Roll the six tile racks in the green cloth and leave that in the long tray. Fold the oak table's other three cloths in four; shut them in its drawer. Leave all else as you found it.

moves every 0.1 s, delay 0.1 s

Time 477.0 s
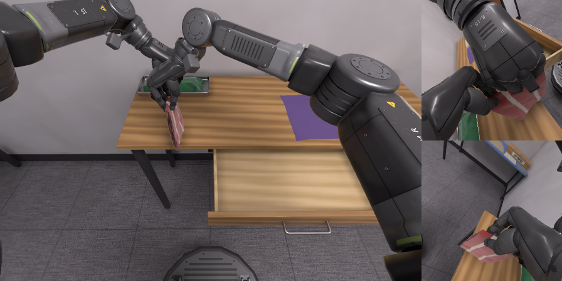C553 R469591349499600494400499501001t515535625i522551626m505551626r487548622l472549610e561551313 L469591372502600495400502500000t516466625i522451625m505451626r487453621l472451609e420532306 E500550

B500455499
B500446499
R505499499500500500500 B500442499
R499499498 B500443499
L496499498500500500500 B500450499
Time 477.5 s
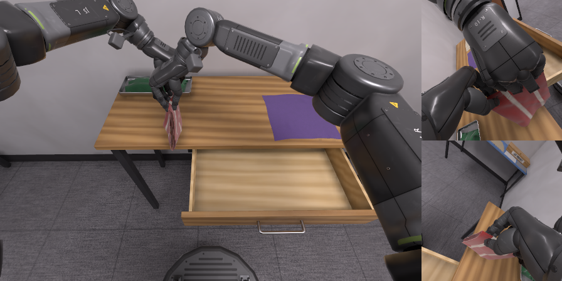C553 R469591349499600494400499501001t515535625i522551626m505551626r487548622l472549610e561551313 L469591372501600495400501500000t516466625i522451625m505451626r487453621l472451609e420532306 E500550

B500461499
L496499499 B500475499
hold
hold
hold
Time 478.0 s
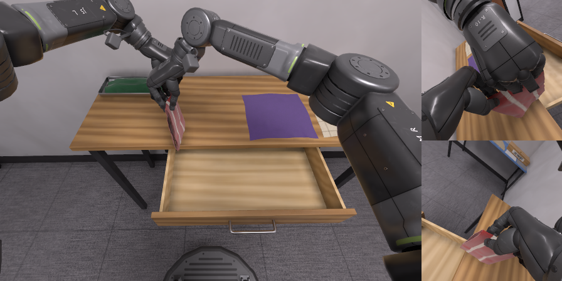C553 R468591349499600494400499501001t515535625i522551626m505551626r487548622l472549610e556551313 L468591372501600495400501500000t516466625i522451625m505451626r487453621l472451609e415532306 E500550

R499499499
hold
hold
hold
hold
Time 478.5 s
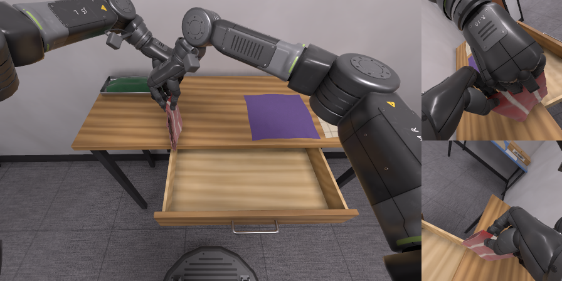C553 R469591349499600494400499501001t515535625i522551626m505551626r487548622l472549610e558551313 L469591372501600495400501500000t516466625i522451625m505451626r487453621l472451609e418532306 E500550

hold
L500499499
hold
R502499497 L502499497
R502499492 L501498492
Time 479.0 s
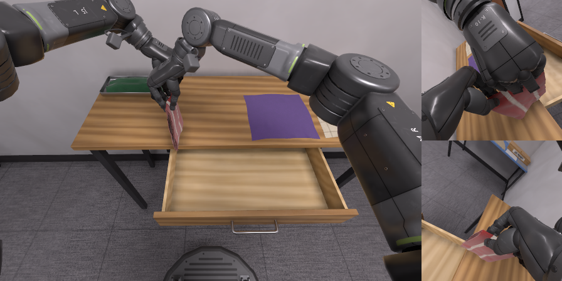C553 R469591349499600494400499501001t515535625i522551626m505551626r487548622l472549610e559551313 L469591372501600495400501500000t516466625i522451625m505451626r487453621l472451609e418532306 E500550

R502499486 L500498485
R501499478501499500500 L500499478
R501499474 L500499473
R502499472 L501500471
R502500472500499500500 L501499472
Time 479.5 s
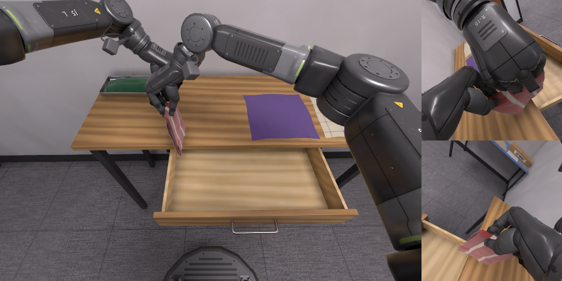C553 R469591341500600495400500500001t515535625i522551626m505551626r488548622l472549610e564551313 L469591363501600495400501500000t516466625i522451625m505451626r487453621l472451609e409528301 E500550

R502501472e513497498 L501501473
R502502473 L501501473
R502502472 L501503471
R502504470 L501505470
R502507470 L502507470
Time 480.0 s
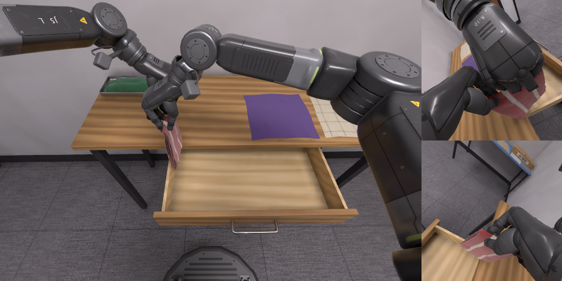C553 R469592328500600495400500499001t515535625i522551626m505551626r488547622l472549610e569550312 L469593350501600495400501500000t516466625i522451625m505451626r487453621l472451609e400524295 E500550

R502509470 L502509470
R502511472 L502510473e485505491
R502512476 L502512476
R502513480 L502513481
R502515484e505504499 L502515484
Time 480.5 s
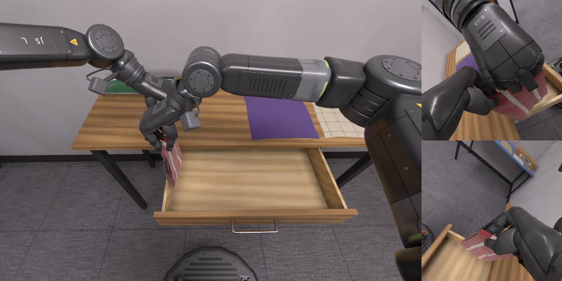C552 R470598316500600495400500499001t515535625i522551626m505551626r488548622l472549610e572551312 L469598338501600495400501500000t516466625i522451625m505451626r487453621l472451609e394526291 E500550

R502517488e502505500 L502516488
R502519490 L502519490
R502522492 L502522492
R502524493 L502525493
R502527494 L502527494
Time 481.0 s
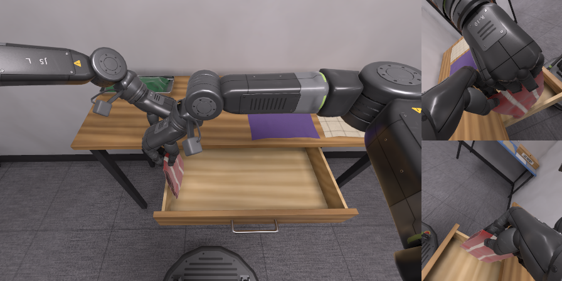C553 R470606311500600495400500499001t515535625i522551626m505551626r488548622l472549610e572554312 L470606333501600495400501500000t516466625i522451625m505451626r487453621l472451609e393528291 E500550

R502528495 L502527495
R502523497 L501523497
R501516498 L501516498
L501508499
R501502499
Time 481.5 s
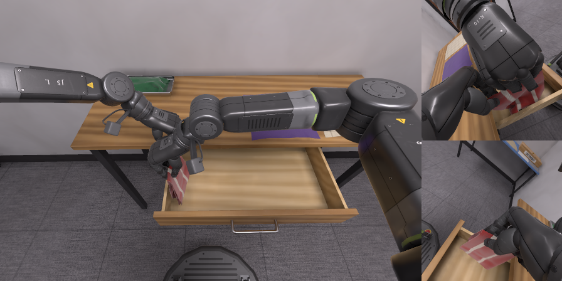C553 R471618309500600494400500499001t515535625i522551626m505551626r488548622l472549610e572561311 L470618332501600494400501500000t516466625i522451625m505451626r487453621l472451609e394534294 E500550

R501499499
hold
hold
hold
hold
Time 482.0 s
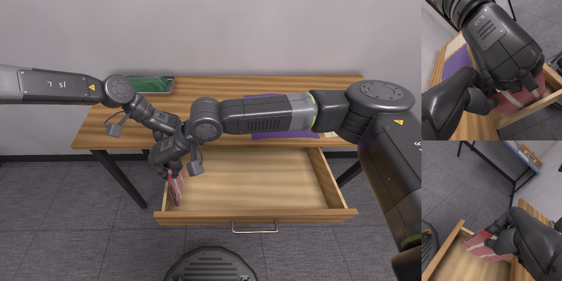C553 R471618309500600495400500499001t515535625i522551626m505551626r488548622l472549610e572561311 L470619332501600495400501500000t516466625i522451625m505451626r487453621l472451609e394534294 E500550

hold
hold
hold
hold
hold
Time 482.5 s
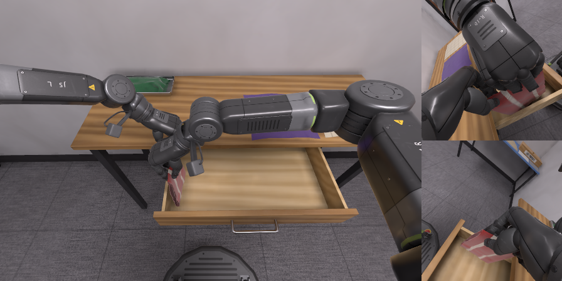C553 R471618309500600495400500499001t515535625i522551626m505551626r488548622l472549610e572561311 L470619332501600495400501500000t516466625i522451625m505451626r487453621l472451609e394534294 E500550

hold
hold
hold
hold
hold
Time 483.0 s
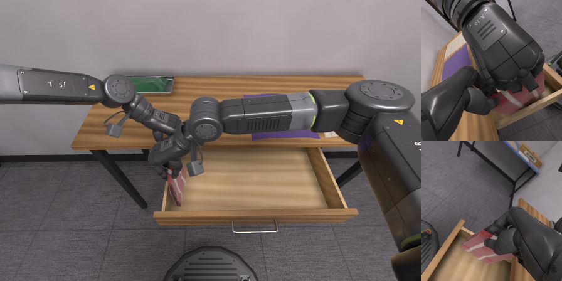C553 R471618309500600495400500499001t515535625i522551626m505551626r488548622l472549610e572561311 L470619332501600495400501500000t516466625i522451625m505451626r487453621l472451609e394534294 E500550

hold
hold
hold
hold
R505501499500500501500 L505501500500500501500
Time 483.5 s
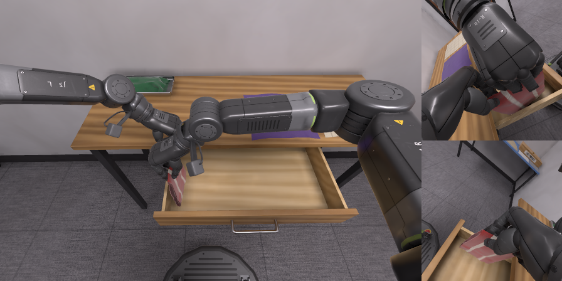C553 R471618309500600495400500499001t515535625i522551626m505551626r488548622l472549610e572561311 L470619332501600495400501500000t516466625i522451625m505451626r487453621l472451609e394534294 E500550

R509503499 L509503499
R515506499500500502500e516503495 L515506499501500502500
R519509499501500503500e519503494 L518508499501500503500
R521510499501501503500e523506492 L520509499501500503500
R521511499500501503500e523510491 L521511499500500503500
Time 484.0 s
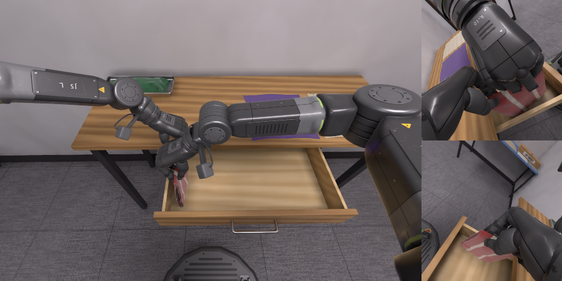C552 R476622310497600495400497499001t515535625i522551626m505551626r488548622l472549610e580563309 L475622332498600495400498500000t516466625i522451625m505451626r487453621l472451609e400533298 E500550

R520510499500500504500e523510490 L520510499500500503500
R520511499500500504500 L520511499500500504500
R520512499500500504500 L520511499500500504500
R520512499500500504500 L520511500501500504500
R520512499500500504500 L519512499501500504500
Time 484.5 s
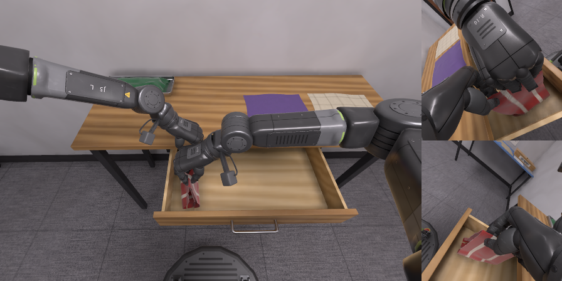C552 R484627310491599495400491500001t515535625i522551626m505551626r488547622l472549610e589567305 L484627332493600495400493500000t516466625i522451625m505451626r487453621l472451609e409533303 E500550

R519512499500500504500 L519512499500500504500
R518513499500500504500 L519513499500500504500
R518514499500501504500 L518513500500500504500
R517514499500501504500 L517514499501500504500
R517515499500500504500 L517514499501501504500e523508508
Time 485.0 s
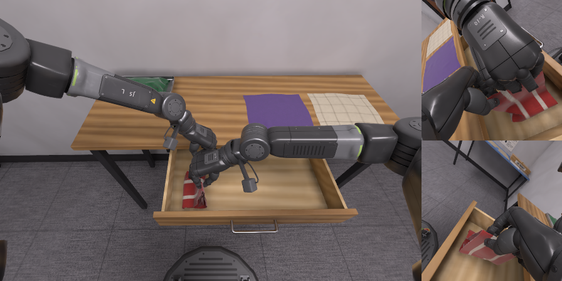C552 R494634310483599495401483501001t515535625i522551626m505551626r488548622l472549610e600573297 L493634332486599495401486500000t516466625i522451625m505451626r487453621l472451609e425534309 E500550

R517515499500500504500 L517514499501501504500
R517515499500500504500 L516515499500500504500e519516506
R516515499500500504500 L516515500500500504500e516517505
R515516499500500504500 L515516499500500504500e516520505
R515517499500501504500 L515516499500500504500e516519504
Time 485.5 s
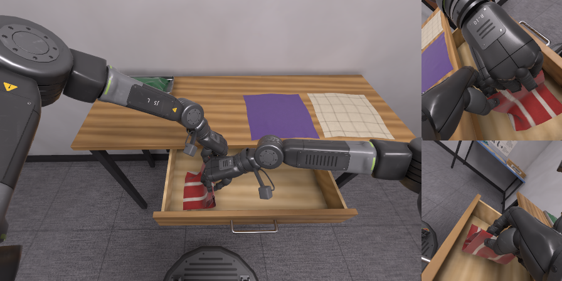C552 R501641310477597495403477500001t515535625i522551626m505551626r487548622l472549610e605577291 L500641332479598495402479500000t516466625i522451625m505451626r487453621l472451609e432539312 E500550

R515516499500501504500 L515515499500500504500e516518503
R515517499500500504500 L515516500501500504500e518521503
R516518499500500504500 L516518499501501504500e519523502
R515518499500500504500 L515518499500501504500e518524501
R515518499500500504500 L515518499500500504500e517525500
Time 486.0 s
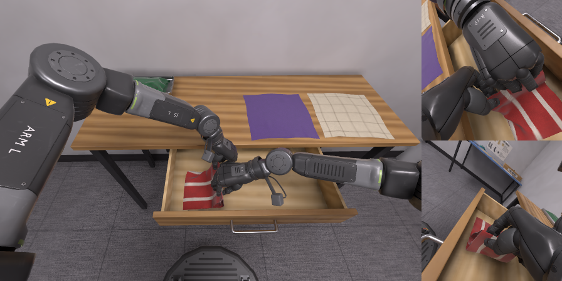C552 R509650310470595495405470501001t515535625i522551626m505551626r487548622l472549610e611586281 L508650332472596495404472501000t516466625i522451625m505451626r487453621l472451609e442551314 E500550

R513517499500500504500 L513517500500500504500e515525499
R512516499500500503500 L512516499501500503500e513523498
R510515499500501502500 L510514499501501503500e512521497
R509513499500501502500 L508512499e512519498
R507512499500500502500 L507511499500500502500e509517497
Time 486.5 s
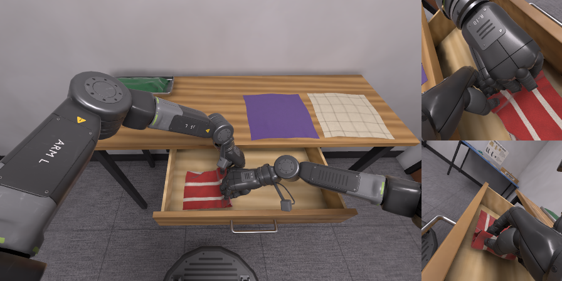C552 R515658310465593495406465502001t515535625i522551626m505551626r487548622l472549610e612592274 L514658332466594495406466501000t516466625i522451625m505451626r487453621l472451609e449562313 E500550

R506510499 L505510500e506516497
R503508499 L504508500e505513497
R502505499 L502505500e503510498
Le501506499
R500501499 L499500499
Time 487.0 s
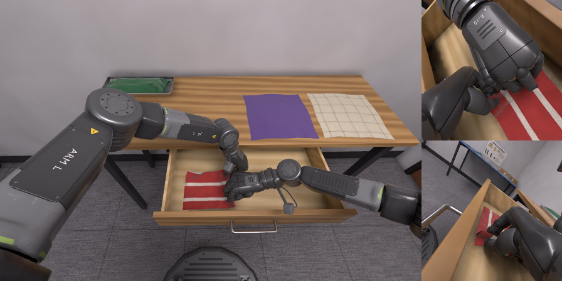C552 R517662310463593495407463501001t515535625i522551626m505551626r487548622l472549610e612594273 L517663332465594495406465501000t516466625i522451625m505451626r487453621l472451609e450568312 E500550

hold
hold
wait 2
L498499500
hold
hold
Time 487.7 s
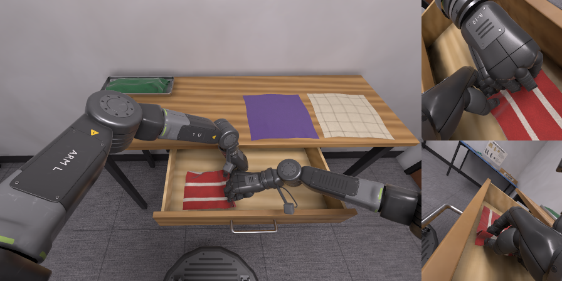C552 R517662310463593495407463501001t515535625i522551626m505551626r487548622l472549610e612594273 L516663333465594495406465501000t516466625i522451625m505451626r487453621l472451609e450568312 E500550

hold
R498498499 L497496499
R497494498500500498500 L496492499500500499500
R494488498500500497500 L493486499500500497500
R491483499500500496500 L492482499500500496500
R489480499500500496500 L489479500500500496500
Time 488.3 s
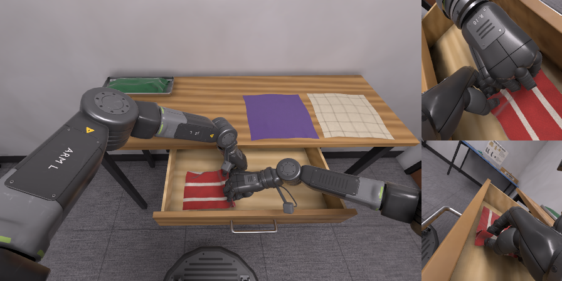C552 R516660310465594495406465501001t515535625i522551626m505551626r487548622l472549610e612591275 L515660332467594495406467501000t516466625i522451625m505451626r487453621l472451609e446565312 E500550

R488478499500500495500e499481517 L488478500500500496500
R487478498500500495500e498480519 L487478499499500495500
R486477499500500495500e496480519 L487477499500500495500
R485477499500500496500e495482518 L486477499500500495500
R485475499500500495500 L485475500500500496500
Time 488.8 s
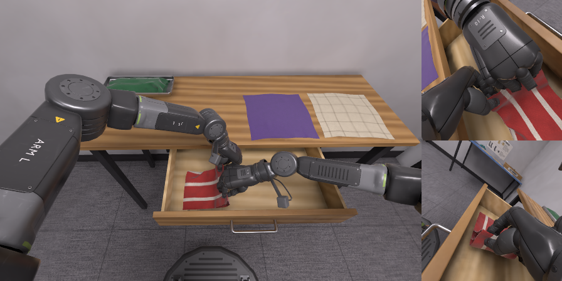C552 R511650310473596495404473501001t515535625i522551626m505551626r487548622l472549610e611582283 L510650332474597495403474501000t516466625i522451625m505451626r487453621l472451609e434558313 E500550

R483475498500499495500 L482475499499500495500
R481472499500499495500 L481472499500500495500
R479472499500500495500 L479472499500500495500
R478470499500500495500 L478470500500500495500
R476469499500500494500 L476470499499500495500
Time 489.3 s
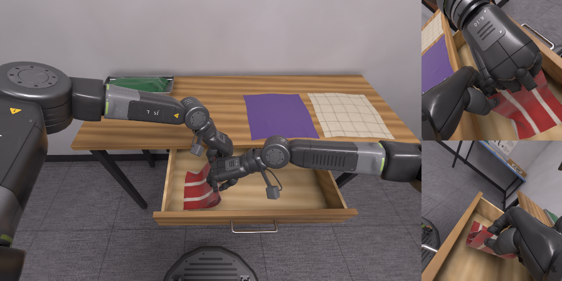C553 R503637309481598495402481501001t515535625i522551626m505551626r487548622l472549610e606573293 L502637332482598495402482501000t516466625i522451625m505451626r487453621l472451609e420552310 E500550

R475469499500500494500e478478523 L474469499499500495500
R474469499500500495500e476478522 L474469499500500495500
R474470499500500496500 L474470499500499495500
R474470499500500496500 L474471499500499495500
R474471499500500496500 L474471499500500496500
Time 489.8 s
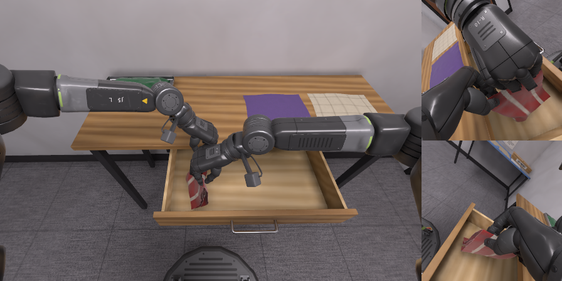C552 R491624309489599495401489500001t515535625i522551626m505551626r487548622l472549610e595564303 L490623332491599495400491500000t516466625i522451625m505451626r487453621l472451609e404547303 E500550

R474470499500500496500 L474471500500500497500
R474469499500500496500 L474470499500500497500
R473469498500500497500 L473469499499500497500
R473469498500500497500e470477512 L473468499500500497500
R472470499500500497500e468477511 L472470499500500497500
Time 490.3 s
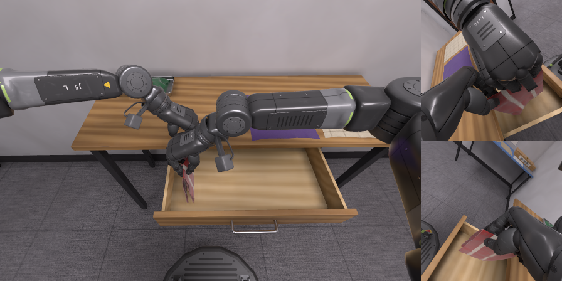C552 R480611309495600495400495500001t515535625i522551626m505551626r487548622l472549610e584556308 L479611332496600495400496500000t516466625i522451625m505451626r487453621l472451609e394544296 E500550

R473472499e468479509 L473472500500500497500
R474478498500499498500 L474479499
R475484499 L475483499
R476491499 L476492499500500500500
R477497499 L476497499
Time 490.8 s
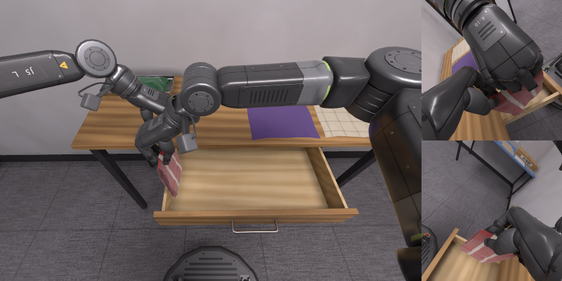C553 R466598309499600495400499499001t515535625i522551626m505551626r487548622l472549610e567547313 L465598332500600495400500500000t516466625i522451625m505451626r487453621l472451609e383542285 E500550

R478502499 L477502499
R479504499 L479504499
R484506499 L485506499
R491507499 L491507499
R497510499 L496510499
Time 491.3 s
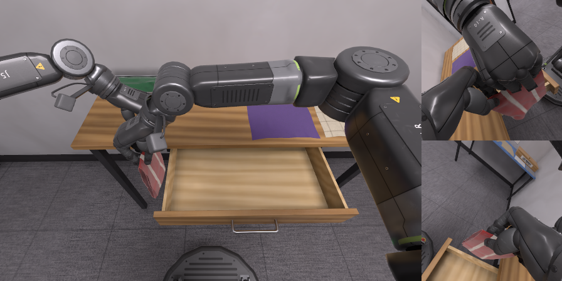C553 R456600309499600495400499499001t515535625i522551626m505551626r488548622l472549610e559549314 L455600332501600495400501500000t516466625i522451625m505451626r487453621l472451609e379544281 E500550

R500513499 L500513500
R501518499 L501518500e502504503
R501521498 L501520499
R501519498e498507500 L501519499
R501514498 L501514499
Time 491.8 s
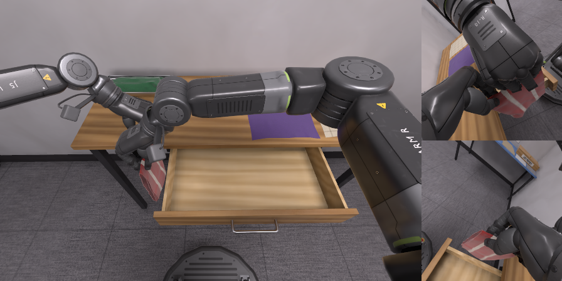C553 R455609309499600495400499499001t515535625i522551626m505551626r487548622l472549610e558554314 L454608332501600495400500500000t516466625i522451625m505451626r487453621l472451609e379547281 E500550

R501507499 L501508499
hold
hold
R501499499
hold
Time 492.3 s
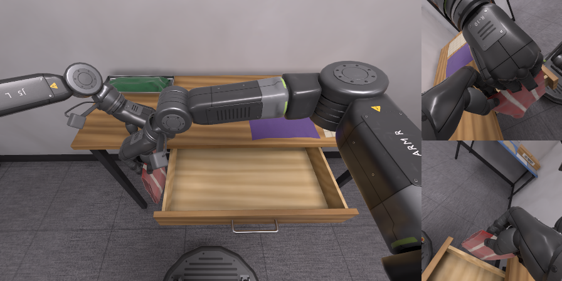C553 R455611309499600495400499499001t515535625i522551626m505551626r487548622l472549610e558554314 L454611332501600495400501500000t516466625i522451625m505451626r487453621l472451609e380548282 E500550

hold
hold
L503498499
hold
R501499500
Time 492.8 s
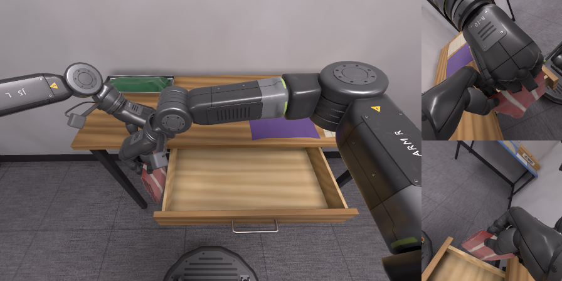C553 R455612309499600495400499499001t515535625i522551626m505551626r488548622l472549610e558554314 L455611332501600495400501500000t516466625i522451625m505451626r487453621l472451609e380547282 E500550

L501499499
hold
hold
hold
hold
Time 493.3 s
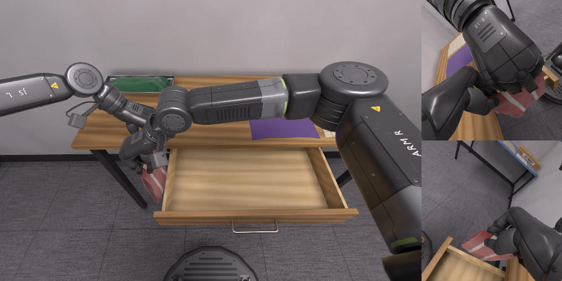C553 R455612309499600495400499499001t515535625i522551626m505551626r488547622l472549610e558554314 L455611332501600495400501500000t516466625i522451625m505451626r487453621l472451609e380547282 E500550

hold
hold
hold
R506499499 L505499499
R511500498 L510500499500500501500
R518501499500501501500 L517502499
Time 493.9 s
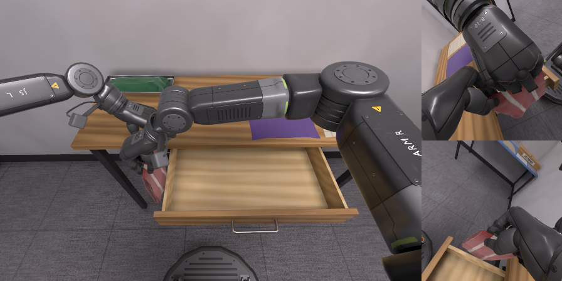C553 R456612309499600495400499499001t515535625i522551626m505551626r488547622l472549610e558554314 L456611332501600495400501500000t516466625i522451625m505451626r487453621l472451609e380547282 E500550

R522503499500501502500 L522504499500500502500
R524504499500500503500 L524505499500500503500
R524505498500500503500 L524505499500500503500
R523505499500500503500 L523505500500500503500
R522506499500500503500 L522506499500500503500
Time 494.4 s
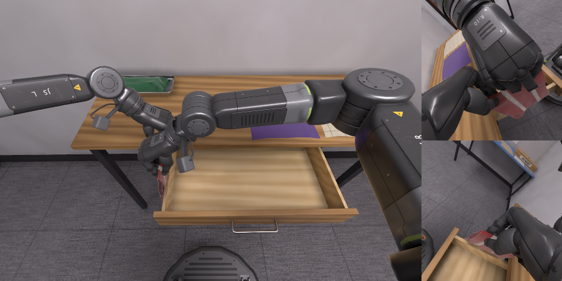C553 R466614309495600495400495500001t515535625i522551626m505551626r488547622l472549610e569556312 L465614332497600494400497500000t516466625i522451625m505451626r487453621l472451609e385547288 E500550

R522507499500500503500e525506493 L522507499500500503500
R523508499500500503500e525505492 L522508499501500503500
R523508499500500503500 L522509499501500504500
R522510499500500504500 L522510499500500504500
R521511499500501504500 L522511499500500504500
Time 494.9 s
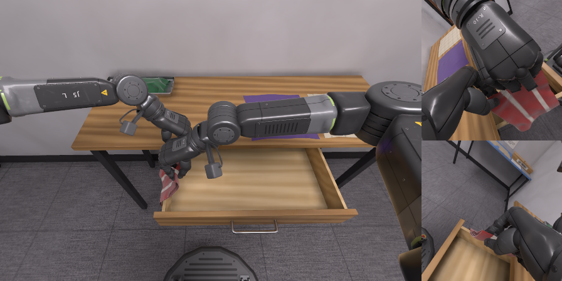C552 R476618309490599495401490500001t515535625i522551626m505551626r488547622l472549610e581560309 L475619332491599495400491500000t516466625i522451625m505451626r487453621l472451609e393546296 E500550

R521512499500501504500 L521512499500500504500
R520513499500500504500 L519513499501501505500
R519514499500500505500 L518513499501500504500
R517515499500500505500 L517514499500500504500
R516516499500500504500 L516515499500500504500
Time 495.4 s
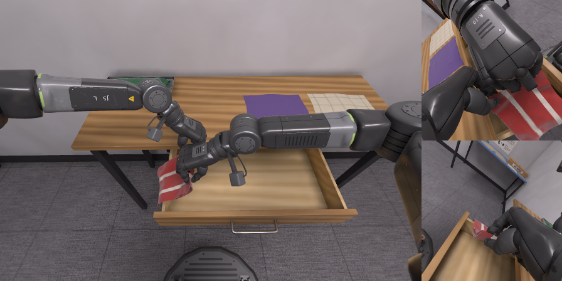C552 R486626310481598495402481501001t515535625i522551626m505551626r488548622l472549610e594568302 L485626332483598495401483500000t516466625i522451625m505451626r487453621l472451609e405547304 E500550

R514517499500500504500 L514517499500501505500
R513519499500501504500 L513518499501500504500
R513520499500501504500 L513519500501500504500
R512519499500500504500 L512519500500500504500
R512519499500500504500e511513488 L512520499500501504500
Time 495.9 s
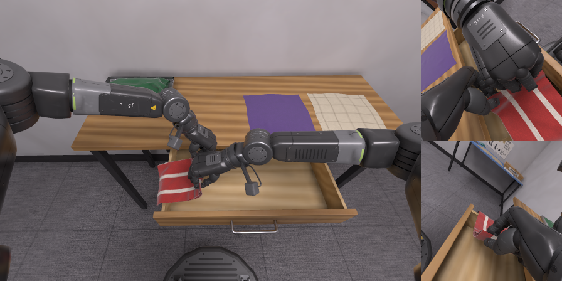C552 R492635309475597495403475501001t515535625i522551626m505551626r487548622l472549610e600575296 L491635332476597495403476500000t516466625i522451625m505451626r487453621l472451609e415550308 E500550

R511519499500500504500e509514488 L511519499500500504500
R512520499500500504500e509516487 L511519499500500504500
R511519499500500504500 L511519499501500504500
R511520499500501504500 L511519499501501504500
R509519499500501503500 L510518499501501503500
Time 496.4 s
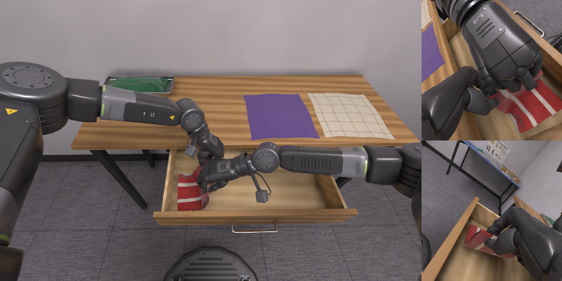C553 R497644309468595495405468501001t515535625i522551626m505551626r487548622l472549610e604582290 L496645332470595495405470501000t516466625i522451625m505451626r487453621l472451609e425554311 E500550

R508517499500500503500 L507516499500500503500
R506512499 L505512500
R503506499500500501500 L503506500
hold
hold
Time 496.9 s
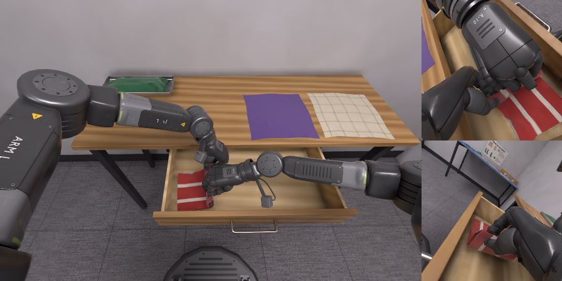C553 R499650309465594495406465502001t515535625i522551626m505551626r487548622l472549610e605588285 L499650332467594495406467501000t516466625i522451625m505451626r487453621l472451609e430557312 E500550

hold
hold
R499499499 L499499499
R498499499 L498499499
R497499499
R498499499
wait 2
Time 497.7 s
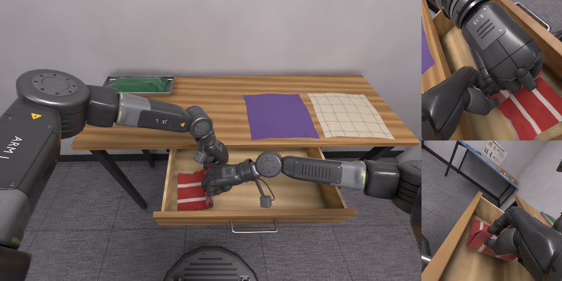C553 R499650309465594495406465502001t515535625i522551626m505551626r487548622l472549610e605588286 L498650332467594495406467501000t516466625i522451625m505451626r487453621l472451609e429557312 E500550

R503500499 L503500499500500501500
R507501499500500501500 L506501499
R512503499500500502500 L512502499500501502500
R516505499 L515504500500500502500
R517506499500500502500 L517505500500500502500
R517507500501500502500 L516506500500500502500
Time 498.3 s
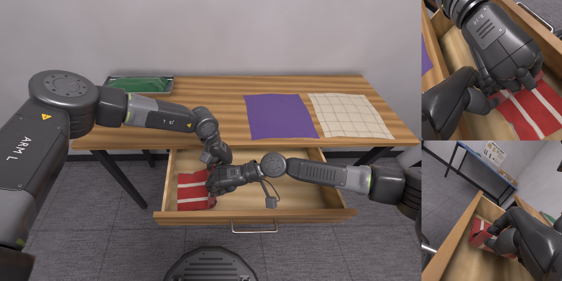C553 R504651309463593495407463502001t515535625i522551626m505551626r487548622l472549610e609590280 L503651332465593495406465501000t516466625i522451625m505451626r487453621l472451609e436559313 E500550

R516508499 L516507499
R515509499500500501500 L515508499500501501500
R515510499 L514510499500500501500
R514511500500500501500e504504490 L514510500501500501500
R513510499500500501500e504503491 L514510499501500501500
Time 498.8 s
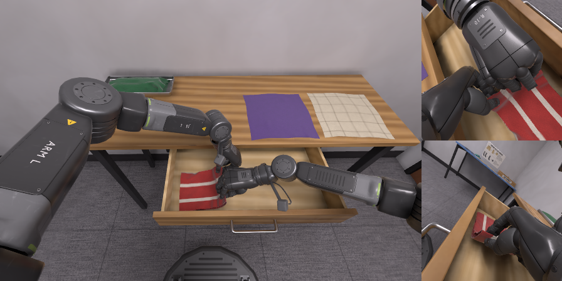C552 R511656310461592495408461502001t515536625i522551626m505551626r487548622l472549610e612593274 L511656332462592494407462502000t516466625i522451625m505451626r487453621l472451609e445563313 E500550

R513509499500500501500e504503491 L513508499
R513508498500500501500e504504491 L512508499500500501500e515514496
R512507499500500501500 L511506500500500501500e513515496
R509505500500500501500 L509505500500500501500e510514496
R506503499 L506503499e508510498
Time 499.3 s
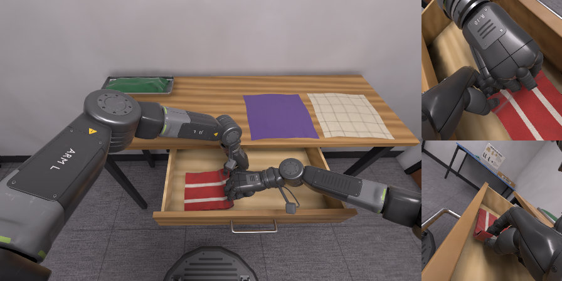C552 R517660310459591495409459501001t515536625i522551626m505551626r487548622l472549610e613594271 L516660332461592494408461502000t516466625i522451625m505451626r487453621l472451609e451568311 E500550

Le503506499
hold
L499499500
hold
hold
